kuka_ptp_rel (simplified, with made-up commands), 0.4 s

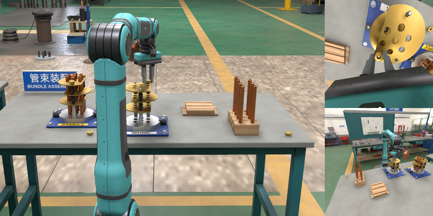R joints 30 -4 102 0 82 -41, 540 -272 200, 0 0 -100, -20 98 0, 23. Base. Camera -1176 277 680, 89 -32 -32, -34 -94 0

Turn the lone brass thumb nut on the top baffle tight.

PTP_REL {A1 0.01, A2 0.14, A3 -0.11, A4 0.16, A5 0.09, A6 47.72}
GRIP(0.0)
